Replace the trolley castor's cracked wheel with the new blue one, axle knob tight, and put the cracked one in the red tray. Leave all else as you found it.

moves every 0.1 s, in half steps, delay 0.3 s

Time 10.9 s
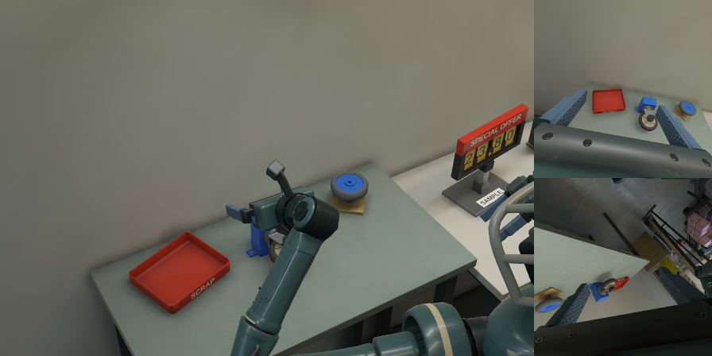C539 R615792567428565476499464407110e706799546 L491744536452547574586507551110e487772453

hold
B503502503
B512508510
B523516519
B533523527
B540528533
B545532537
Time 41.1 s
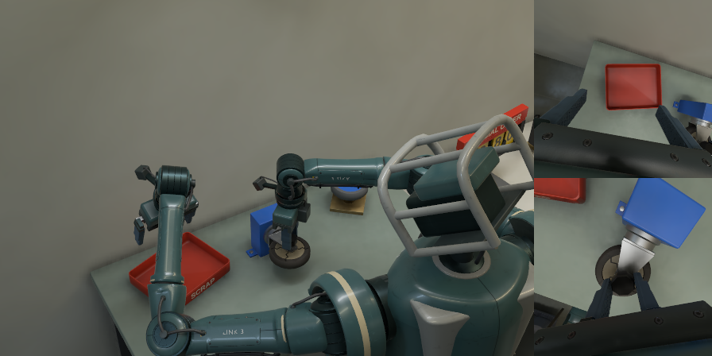C539 R507824590500600500535500594034e582771585 L437795569478592532583499556110e451787489

R499502501500590500500
R500500500500604500500
R500500500500606500500
R500500500500608500500e496508499
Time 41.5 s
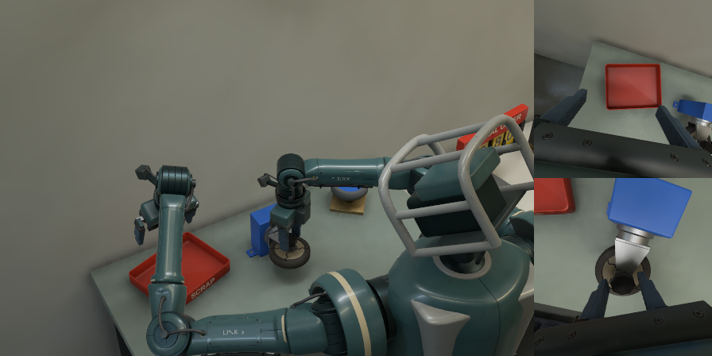C539 R507824590500600500559500580045e582771585 L437795569478592533583499556110e451787489

R500500500500608500500
R500500500500606500500
R500500500500606500500
R500500500500606500500
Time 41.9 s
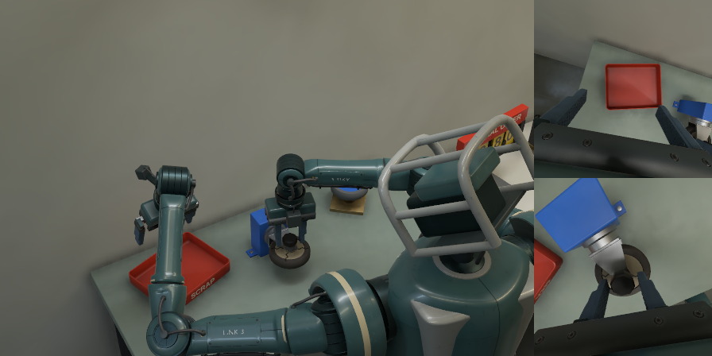C539 R507824590500600500599500512045e582772585 L437795569478592533583499556110e451787489

R500500500500606500500
R500500500500608500500
R500500500500606500500
R500500500500606500500
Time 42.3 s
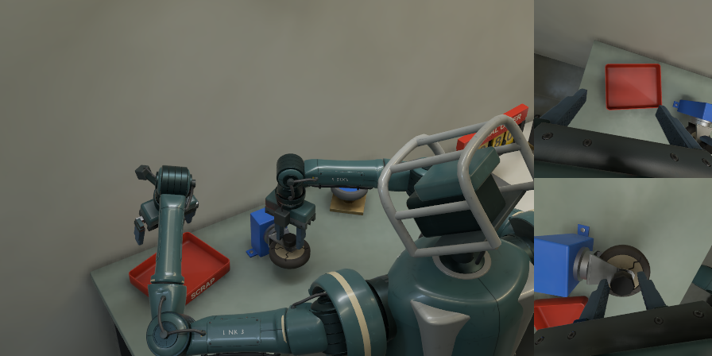C539 R507824590500600500583500444045e582772585 L437795569478592533583499556110e451787489

R500500500500606500500
R500500500500606500500
R500500500500606500500e496510499
R500500500500606500500
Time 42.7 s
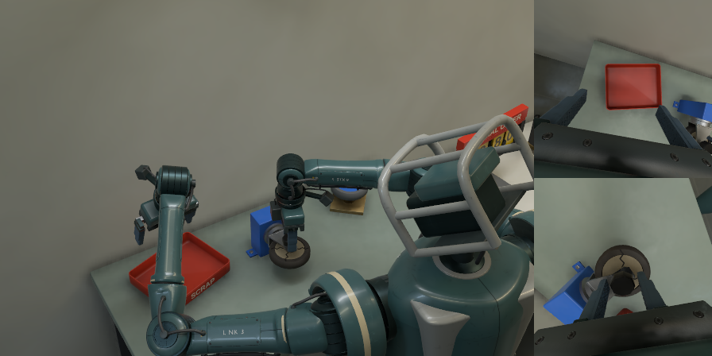C539 R507824590500600500505500400045e582773585 L437795569478592533583499556110e451787489

R500500500500606500500
R500500500500608500500
R500500500500606500500
R500500500500606500500
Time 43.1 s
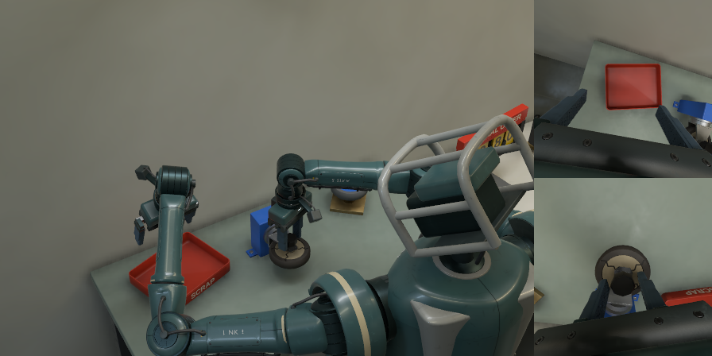C539 R507824590500600500431500428045e582774585 L437795569478592533583499556110e451787489

R500500500500606500500
R500500500499608499500
R500500500499606499500
R500500500501606499500
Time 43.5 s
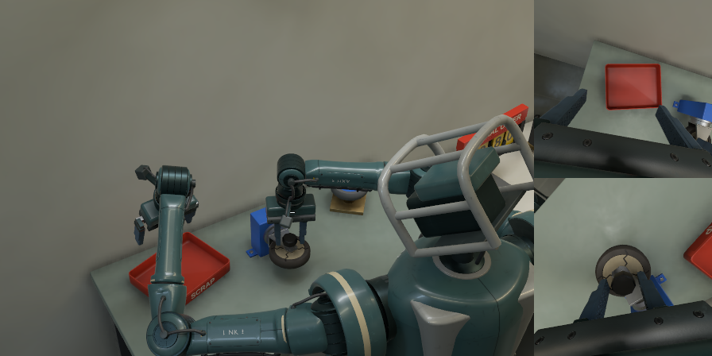C539 R507824590499600500400499490045e582775585 L437795569478592533583499556110e451787489

R500500500501600499500
R499500499500578500500
R500500500500550500500
R500500500500524500500
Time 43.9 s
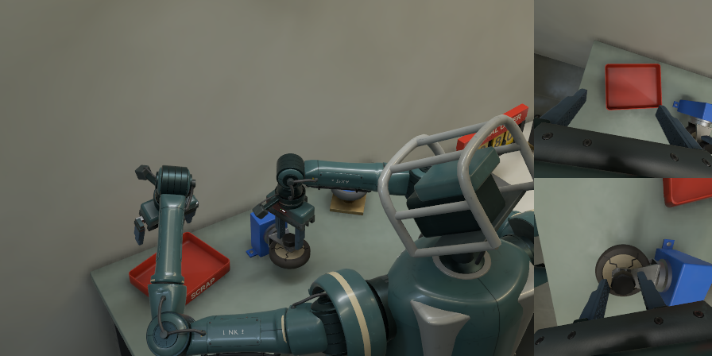C539 R507824590500600500432500573045e582775584 L437795569478592533583499556110e451787489

hold
hold
R500500500500496500478
R500500500500484500500
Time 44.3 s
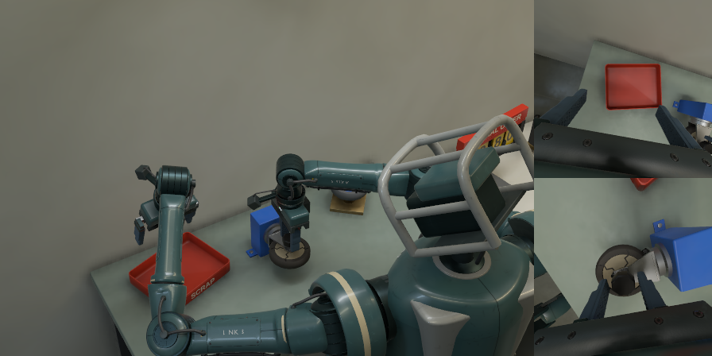C539 R507824590500600500459500591045e582776584 L437795569478592533583499556110e451787489

R500500500500448500500
R501500499500412500500
R501500499500398500500
R501500499500394500500e501502501
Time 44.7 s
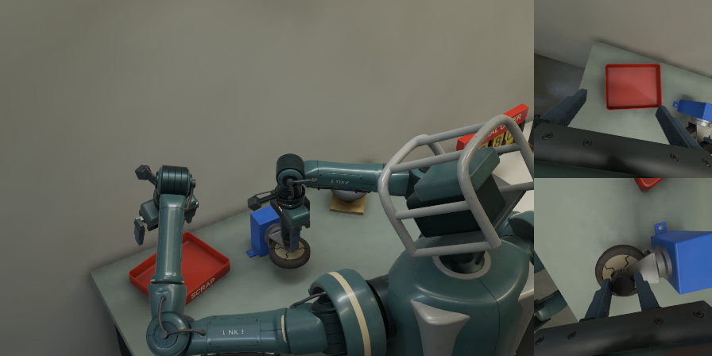C539 R507824590500600500454500589035e582776584 L437795569478592533583499556110e451787489

R501500499500392500500
R501500499500394500500
R501500499500392500500
R501500499500392500500
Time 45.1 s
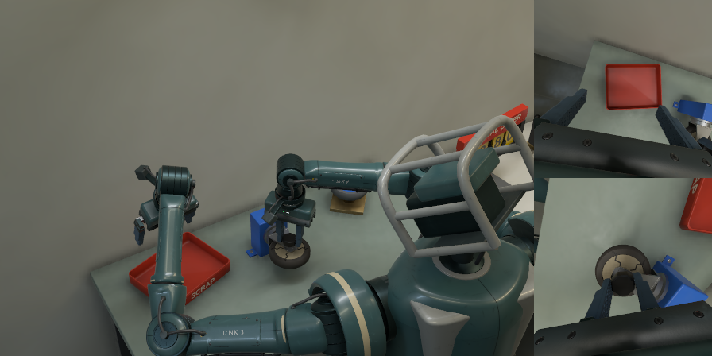C539 R507824590500600500403500526034e582775584 L437795569478592533583499556110e451787489

R501500499500394500500
R501500499500394500500
R501500499500394500500
R501500499500392500500
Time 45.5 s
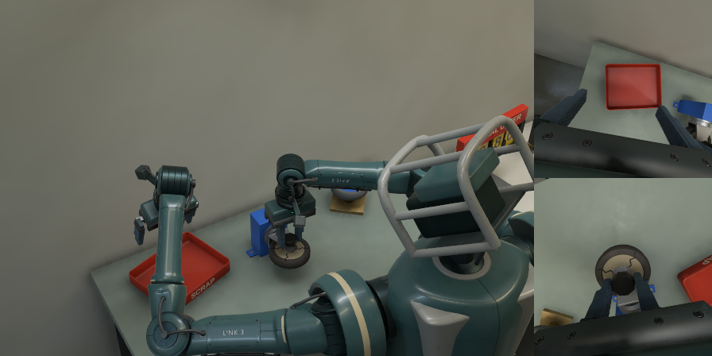C539 R507824590500600500415500447034e582774585 L437795569478592533583499556110e451787489

R501500499500394500500
R501500499500394500500
R501500499500392500500
R501500499500392500500
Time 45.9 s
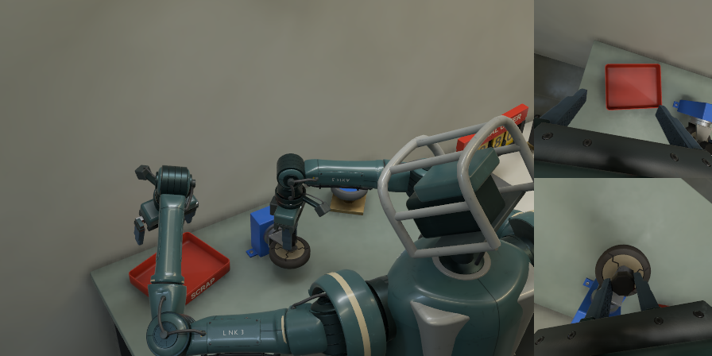C539 R507824590500600500481500402034e582773585 L437795569478592533583499556110e451787489

R501500499500394500500
R501500499500392500500
R501502499500392500500
R501502499500394500500
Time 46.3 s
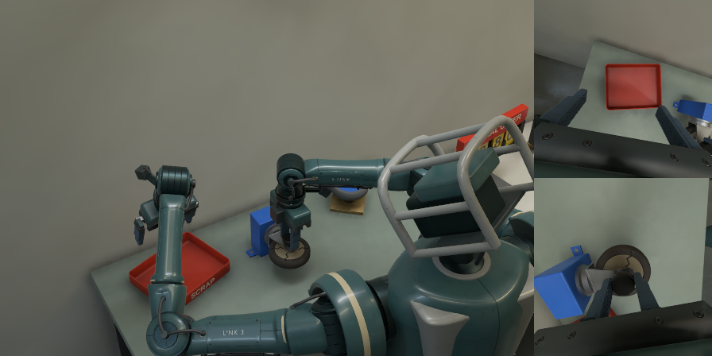C539 R507824590500600500550500413034e582772585 L437795569478592533583499556110e451787489

R501502499500394500500
R501502499500394500500
R501502499500392500500
R501502499500392500500
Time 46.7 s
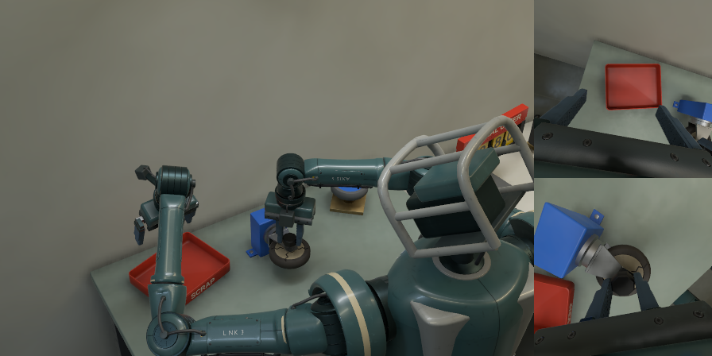C539 R507824590500600500599500487034e582771585 L437795569478592533583499556110e451787489

R500502500500394500500
R501500499500398500500
R501494499500422500500
R500490500500450500500
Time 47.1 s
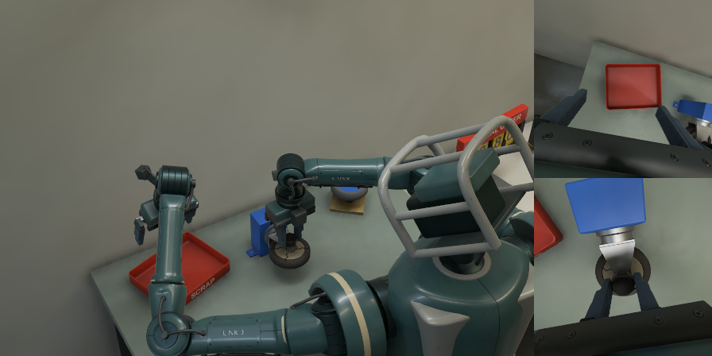C539 R507824590500600500577500564034e582771585 L437795569478592533583499556110e451787489

R500490500500476500500
hold
hold
R500500500
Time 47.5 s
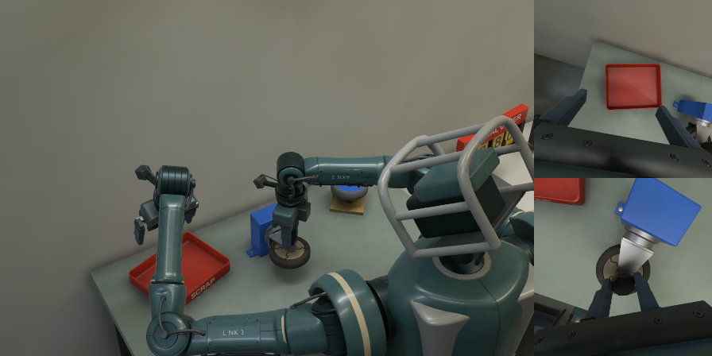C539 R507822590500600500536500593034e582770585 L437795569478592533583499556110e451787489

R500498500 L503500500
R500484500 L516506506499502501500e498492496
R500468500e497490497 L533512511499506501500e499490499
R500452500 L555518517500508500500e500498506
R503442500 L575524525499510499500e501498514
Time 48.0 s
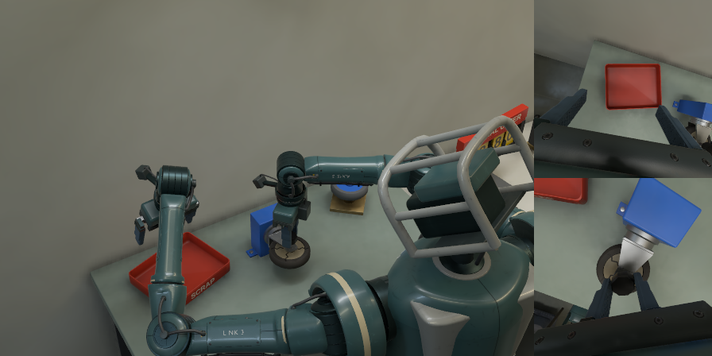C539 R507822590500600500535500594034e582770585 L438795569478592532583500556110e451787489

R510426504500502500500 L591528528497514497500e504504525
R526420507500506500500 L596530528497516497500
R554444514503516503500 L599532528497514500500e510512539
R583472521506526505500 L600534526497514500500e510506539
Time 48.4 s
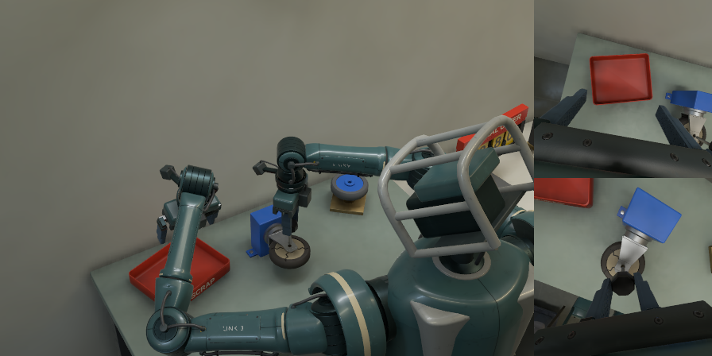C539 R508810590500600500535500594034e582765585 L451799573480592533586500550110e451786490

R598488526506530508500 L600532523499514499500
R599494525506530508500 L600532521497514497500
R599496525506530508500 L599534519497516497500e518508549
R600496526505530507500 L597532518499516499500e519504547
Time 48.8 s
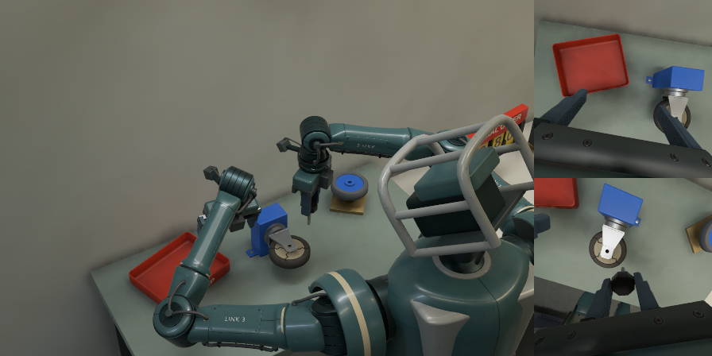C539 R521799594496600504548498588034e594760592 L473807579485593533592501540110e453788499

R600496526505530507500 L593530514499514499500e527512551
R600496526506530505500 L586528513499512499500
R600496526506530505500 L564520510499510499500
R600494526506530508500 L543514504499506499500e514500523
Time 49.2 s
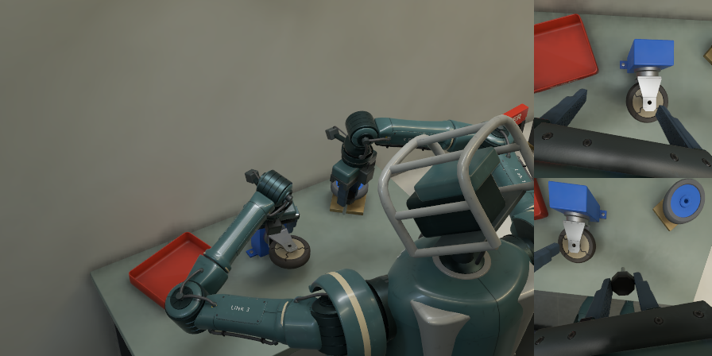C539 R543798600491599510567498574034e618761601 L495814584489594533596501529110e457791510

R600494526506530508500 L521508500499504499500e505496510
R599494525507528507500 L507502501e500496503
R592494524506526505500
R583494521503524506500
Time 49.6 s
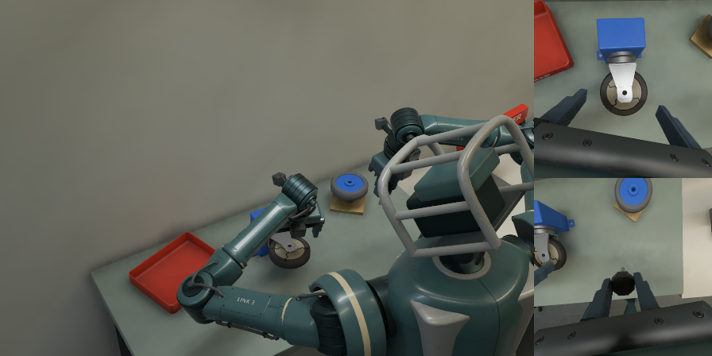C539 R566796606488598518582500557034e642762602 L508818585492594532597500523110e462793518

R563496517504520504500
R543498512503514503500
R519498506
R504500501
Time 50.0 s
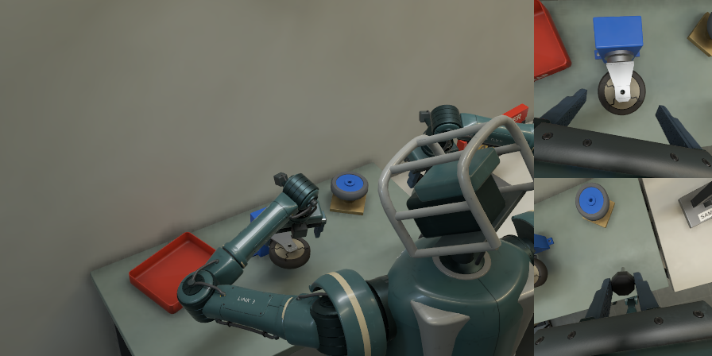C539 R585795611487596524592503540034e663764597 L508818586492595532597500523110e462792519

hold
R500500500
L500502500
L499512501
L497526503
L497538506
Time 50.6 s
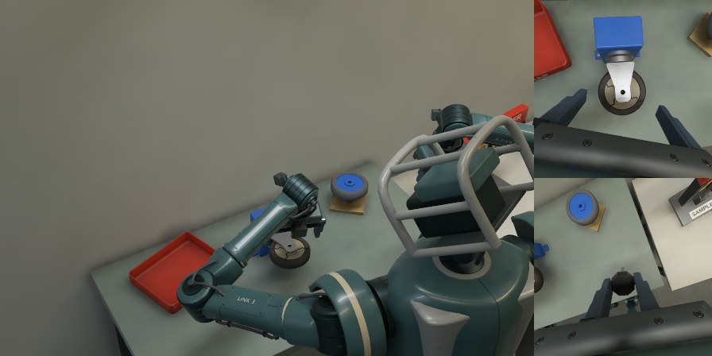C539 R589795613487596526593503536034e668764595 L508818586493595532597500523110e462792519

L496546510
L496548513
L496546513
L498536511
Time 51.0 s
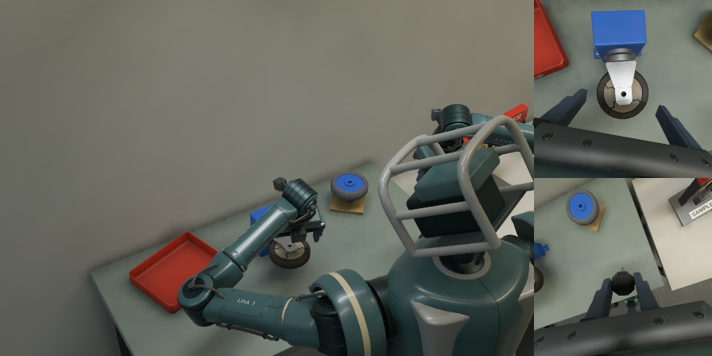C539 R589795613487596525593503536034e668764595 L508823586493595532597500523110e463795517

L499528507
L499514504
hold
L500500500
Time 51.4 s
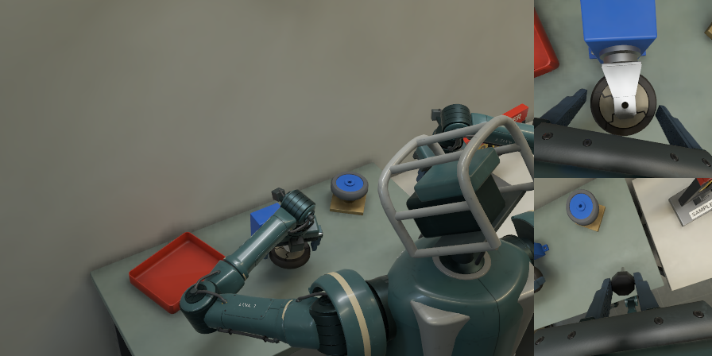C539 R589795613487596525593503536034e668764595 L507833589493595532597500523110e464798516

hold
L500500500499498501478
hold
L501500501500500500500
L500500500
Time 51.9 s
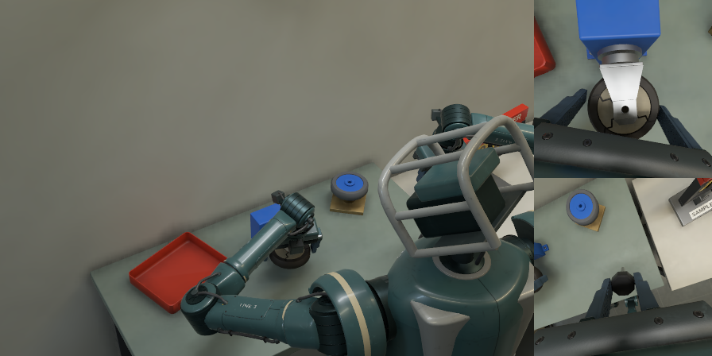C539 R589795613487596525593503536034e668764595 L507835590492595532597500523110e464799516

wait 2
L501500499
L506500487
L514500472
L521500459
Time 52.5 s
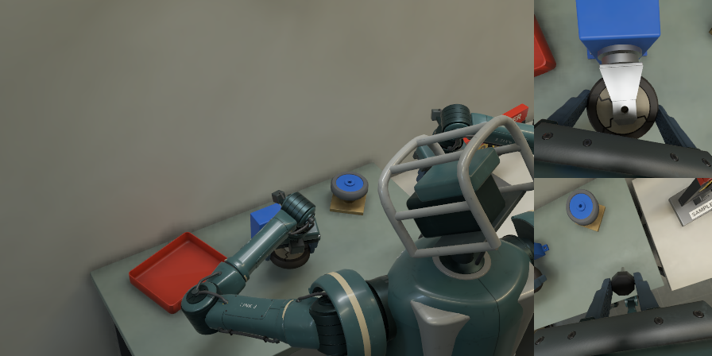C539 R589795613487596525593503536034e668764595 L507835590492595531597500523099e464799517

L524500446
L521500430
L509498419500498500500
L471496431500490500500
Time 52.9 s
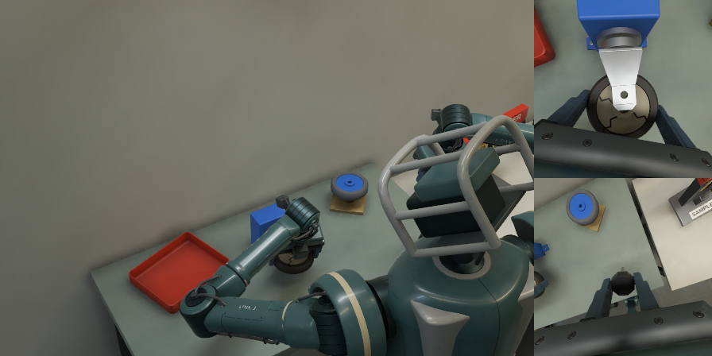C539 R589795613487596525593503536034e668764595 L510835584492595532597501523099e463800515

L431498451500480500500
L408498470500476500500
L400498485500478500500
L401498502500480500500
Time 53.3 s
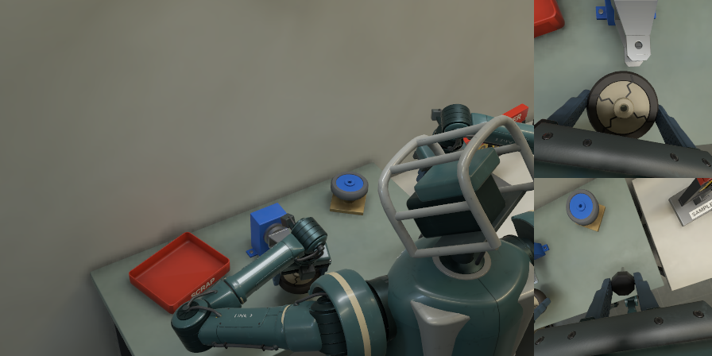C539 R589795613487596525593503536034e668764595 L510835568491594532596501527099e459800504

L403498517500484500500
L405498530500486500500
L407498540500486500500
L410496543500486503500
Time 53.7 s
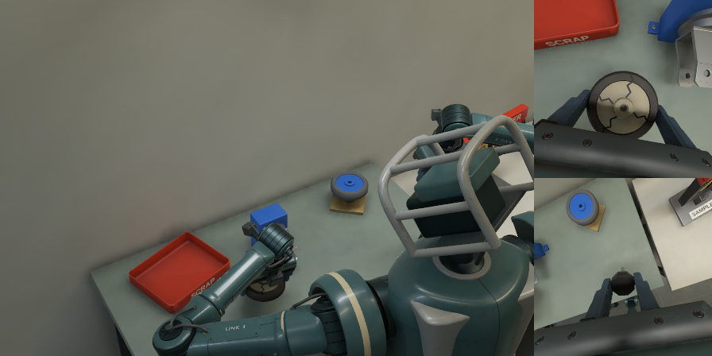C539 R589795613487596525593503536034e668764595 L489835565486595529591500543099e453793488

L413498542501486501500
L411498541500486500500
L411498541500486500500
L418498539501488501500
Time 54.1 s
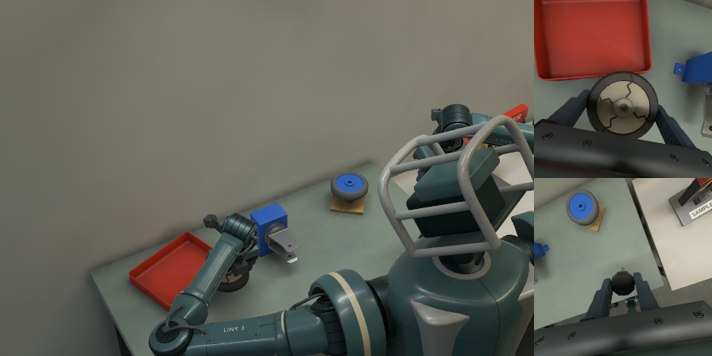C539 R589795613487596525593503536034e668764595 L468835572483595527585500552099e452791487

L429498533501490501500
L446498524500490503500
L467498519
L483498509500498500500
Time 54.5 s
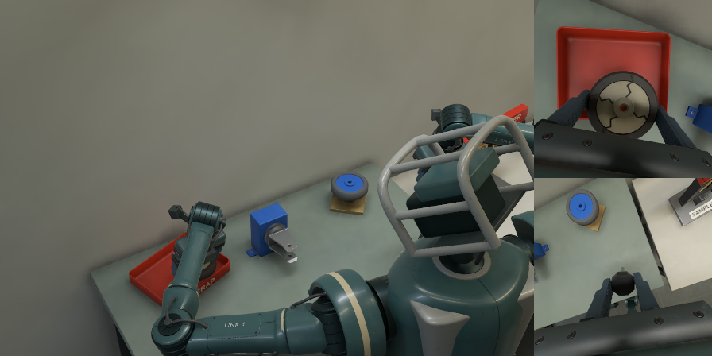C539 R589795613487596526593503536034e668764595 L449835581481595525580500561099e453791493

hold
hold
hold
hold
